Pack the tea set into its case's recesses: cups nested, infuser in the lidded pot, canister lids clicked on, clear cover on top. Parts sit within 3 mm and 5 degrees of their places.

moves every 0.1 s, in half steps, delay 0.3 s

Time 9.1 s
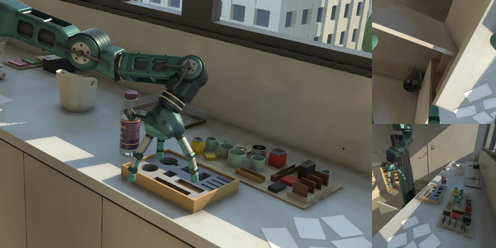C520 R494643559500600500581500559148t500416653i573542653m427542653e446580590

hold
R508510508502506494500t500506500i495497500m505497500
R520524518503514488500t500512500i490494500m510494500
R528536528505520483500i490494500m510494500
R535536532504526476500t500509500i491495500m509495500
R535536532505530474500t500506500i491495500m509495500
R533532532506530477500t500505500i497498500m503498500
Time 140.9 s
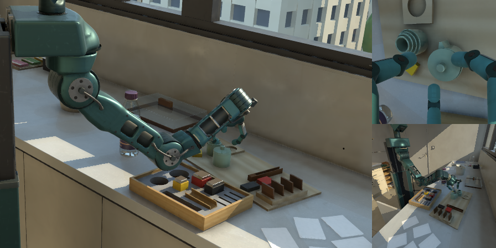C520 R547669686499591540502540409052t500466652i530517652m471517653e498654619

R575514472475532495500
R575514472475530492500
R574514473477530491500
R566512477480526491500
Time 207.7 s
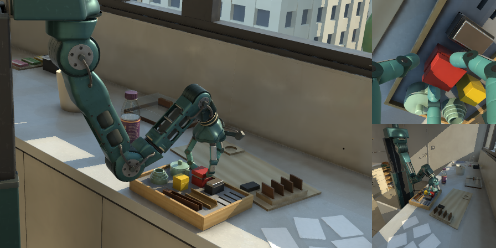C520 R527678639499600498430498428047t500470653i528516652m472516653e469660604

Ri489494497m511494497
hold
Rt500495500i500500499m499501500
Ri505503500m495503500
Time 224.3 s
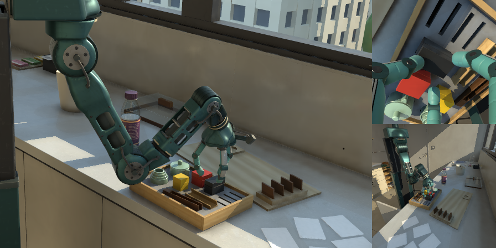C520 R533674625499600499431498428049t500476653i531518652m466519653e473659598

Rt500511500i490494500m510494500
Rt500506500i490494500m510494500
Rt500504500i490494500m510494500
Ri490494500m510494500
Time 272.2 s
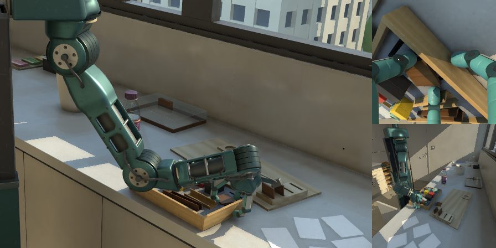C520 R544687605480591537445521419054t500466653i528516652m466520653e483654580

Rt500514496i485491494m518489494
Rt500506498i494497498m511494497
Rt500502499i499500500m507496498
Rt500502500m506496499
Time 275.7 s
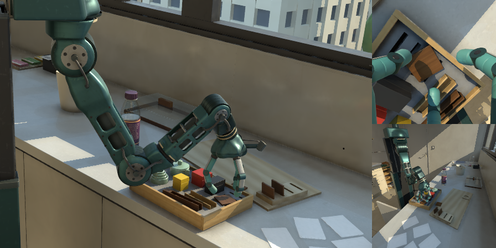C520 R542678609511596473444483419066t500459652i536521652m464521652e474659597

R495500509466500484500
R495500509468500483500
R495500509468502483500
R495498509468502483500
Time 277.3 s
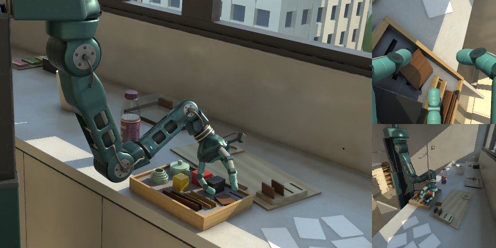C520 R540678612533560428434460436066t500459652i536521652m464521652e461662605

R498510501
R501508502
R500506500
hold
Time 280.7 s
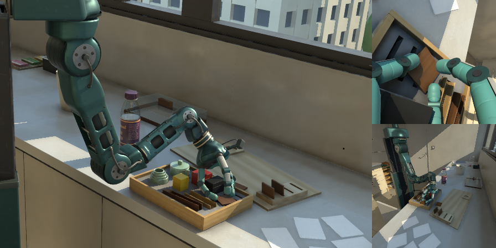C520 R540682612534560428434461436033t500470652i509505653m472516653e460663604

Rt500506499i493496495m510494497
Rt500510497i490494492m515492495
Rt500510496i491495493m515491494
hold
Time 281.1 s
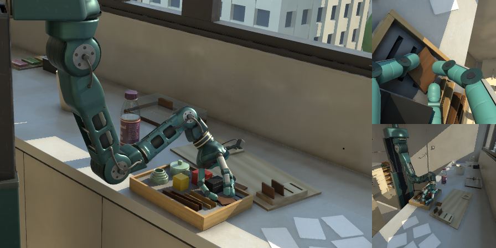C520 R540682612534560428434461436029t500470652i504503652m472516653e460663604

Ri498499498
hold
Ri500500501
hold
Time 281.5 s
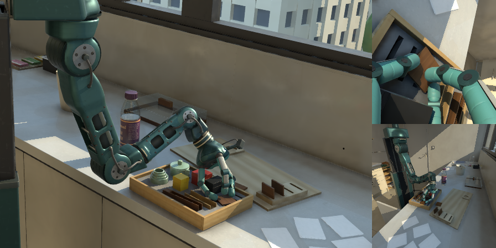C520 R540682612534560428434461436029t500470652i495497644m472516653e460663604

hold
R500496500
R500492500
R502486499t500509497i502501501m513493495
R502480499t500505498i506503503m508495497
R500474500t500504499i507504504m507496498
R500470500
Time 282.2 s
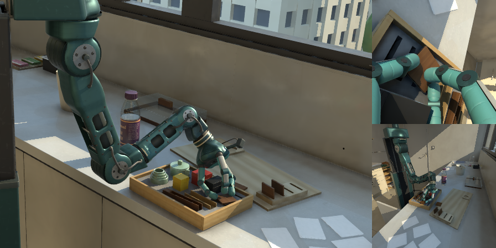C520 R540680612534561428434461436029t500470652i495497645m472516653e460663605

R500468500
R500466500
R500478500
hold
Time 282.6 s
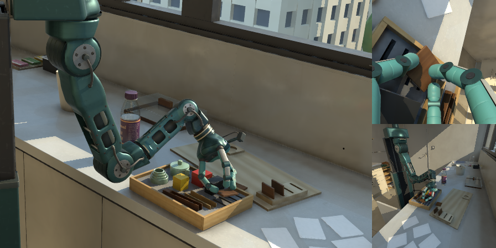C520 R540674612534561428434461436026t500469652i502501649m473516653e462662606

R500500500
hold
R501498502
R503486513512500506500
R507472525526500510500
R512470534533500512500t500506498i499499499m507496497
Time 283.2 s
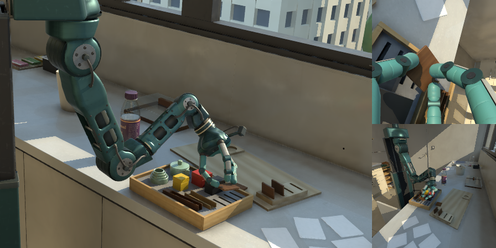C520 R540672612534560428434461436027t500469652i502501649m473516653e463661607

R512478534534500513500t500505499i499500500m506496498
R512486534535500515500
R512490534535502515500
R512492534535502515500
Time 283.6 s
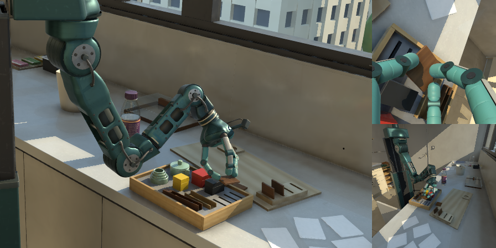C520 R541667617529574440436468430026t500469652i502501649m473516652e471657610

R512494534535502515500
R512496534537502514500
R512500534537502514500
R511506532535502515500
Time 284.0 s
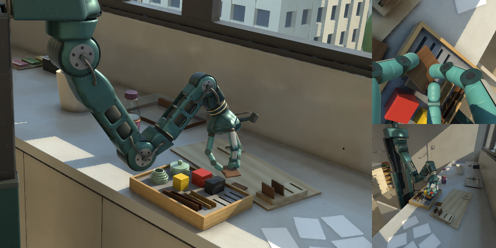C520 R543666624521588458438479424026t500469653i501501649m473515652e477654610

R512510534534502513500
R512516534534502513500
R512522534535502515500
R512526534535502515500
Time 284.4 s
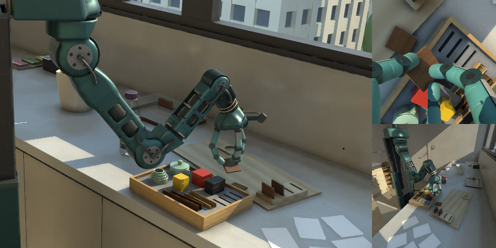C520 R546666633509598485439494421026t500469653i501501649m473515652e484651607

R512526534537504514500t500506498m507496498
R511526532535504515500t500507498i498499499m508495497
R511526532535504515500t500506498i500500499m507496498
R512526534535502515500t500505498i501500500m506496498
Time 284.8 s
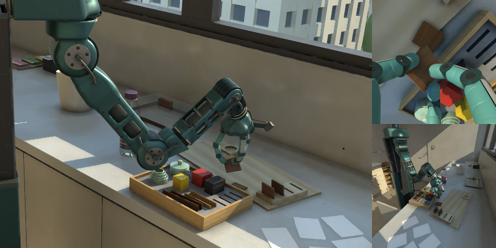C520 R548671641498599510437507423026t500469653i501501649m473515652e486651603

R512528534535504515500t500506498i501500500
R512526534534504516500t500507498i499499500m508495497
R511528532534504516500t500505499i501500501m506496498
R511528535534504516500
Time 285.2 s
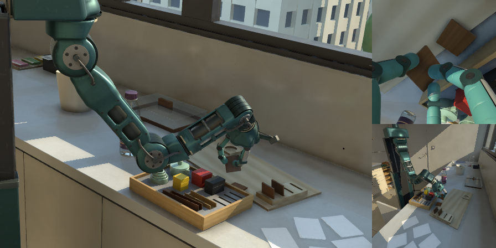C520 R550676648489594532434518427026t500469653i501500648m473516653e486651601

R511528535534504516500
R511524532533502515500t500505498
R510522528529502513500
R505514516518502509500
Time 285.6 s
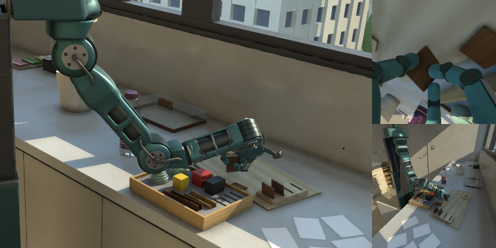C520 R552682657478579557429527435026t500469653i501501649m473516653e489649599

R502506506
hold
hold
R486502514498506494500
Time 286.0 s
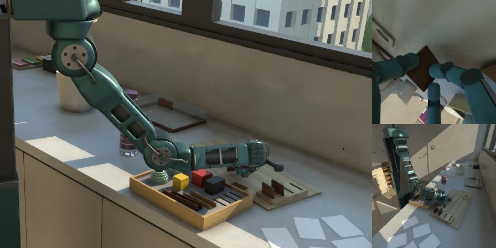C520 R554685662473566570426531441026t500469652i502501649m473516653e492647599

R476504527498510491500
R479508522498508494500t500506498i499500499m507496497
R494506508t500505499m506496498
R500506500
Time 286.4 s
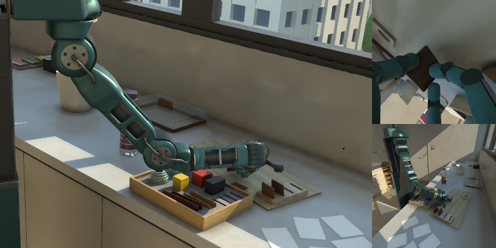C520 R552686664476568570425533443026t500469652i502501649m473516653e487651599

Ri501500501
Rt500505498
hold
hold
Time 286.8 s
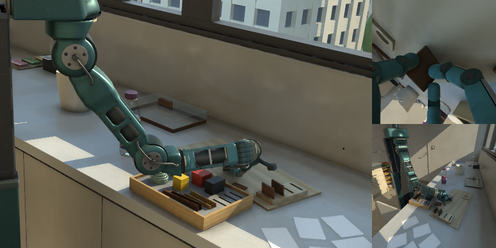C520 R550687666479568570424534444026t500469653i501501648m473516652e485652600

R498504501
R500508500
R500508500
hold
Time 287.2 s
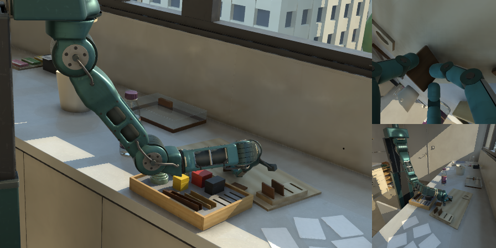C520 R550687666479568570424534444027t500469652i502501650m473516653e485652600

hold
Rt500493500i504502501m495503500
hold
Rt500493500m496503500
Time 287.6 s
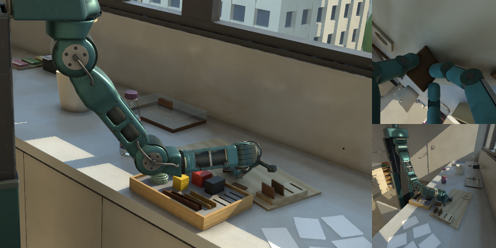C520 R550688666479568570424534444027t500469652i502501650m473516653e485652600

Rt500492500i501501501m495503500
Rt500495500m495503500
Rm495503500
hold
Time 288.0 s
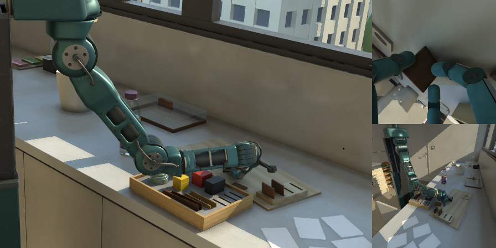C520 R550688666479568570424534444037t500462652i505503651m469518653e485652600

hold
hold
R502492490t500505500i516509501m505497500
R505480483t500511500m510494500
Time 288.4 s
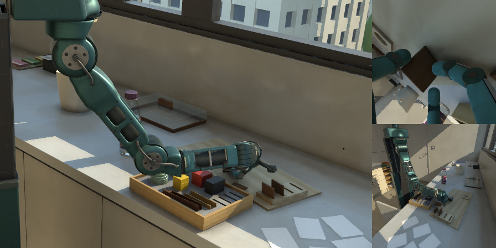C520 R550688666479568570424534444044t500458652i505503651m464521652e485652600

R505464481t500512500m510494500
R505454483499498498500t500512500m511494500
R502458493494492489500t500501500i500500499m502499500
R499470506489484480500t500503499i494497498m506497498
R497478513485478476500t500503500i501500500m503498500
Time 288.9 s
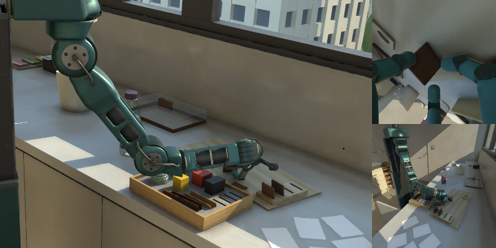C520 R551683663479568570424534444041t500468652i520511652m472516653e486652598

R497484513484476474500t500504500i498499500m504497499
R496488511483476475500t500506498i495497498m508496497
R496488511484476477500t500502500i502501501m501500500
R496490511484476480500t500502499i499499499m503498499
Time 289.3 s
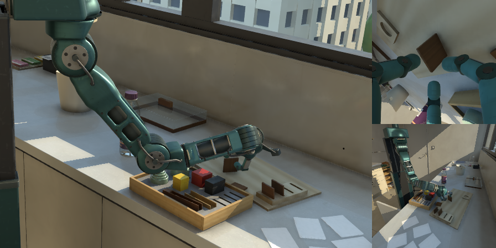C520 R551677663481575563434538435033t500472652i518510651m477513652e487650600

R496492511484476480500t500499501i505503502m497502502
R497492513484474480500t500499501
R497492513482474481500
R499492511480474482500
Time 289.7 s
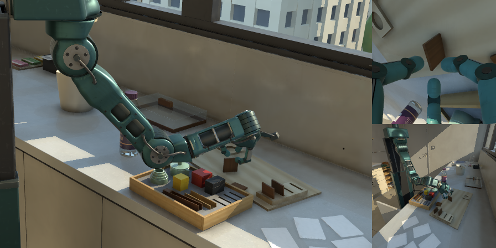C520 R551675666486586549456538419027t500476651i518510651m481511651e490647604

R496492511482472484500
R496492511482472484500
R496494511480472485500
R497494513481472487500
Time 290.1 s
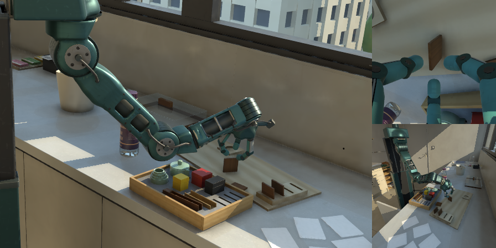C520 R550674668490593534478531408032t500475652i521512652m479512652e493643609

R497492513480472488500
R496494511478472489500
R496494511480470491500
R497492513480470491500
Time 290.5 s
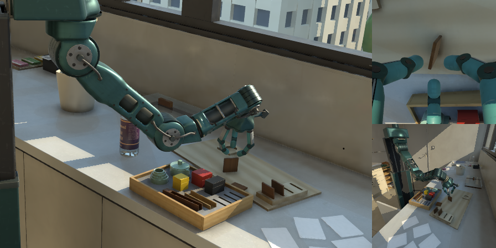C520 R550673670494598519500519402032t500475652i521512652m479512652e496638615

R499492511481474492500
R498496507489484496500
R498500501496494498500
hold
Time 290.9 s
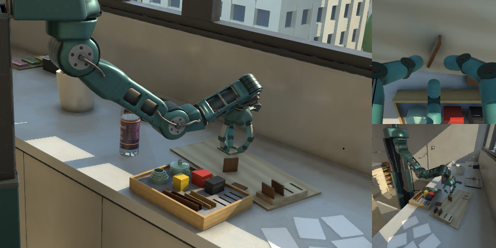C520 R549671672499600503522504403032t500475652i521512652m479512652e498631622

hold
R502520499500498500500t500503500i498499500m502499500
R503540497500496500500t500501499i498499499
R502546496500496500500t500505498i493496497m506496497
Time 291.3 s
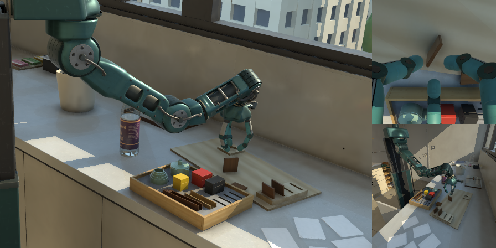C520 R549671672501600500527500404032t500475652i521512652m479512652e498630623

R503538497t500501500i499500500m500500501
R502528499t500503500i496498499m504498499
R499518498t500506498i493496497m507496497
R499510498t500499501i502501501m499500500
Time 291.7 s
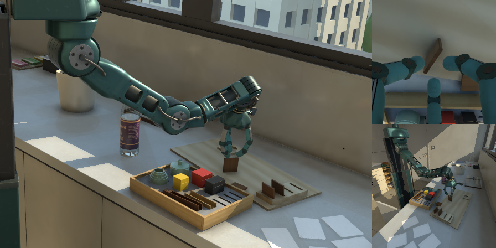C520 R549678671501600500530500404025t500478651i517510651m483510651e498632622

R500504500t500502499i498499499m503498499
Rt500497502i505503503m496502503
Rt500501500i498499500m501499500
Rt500499502i501501502m499501502
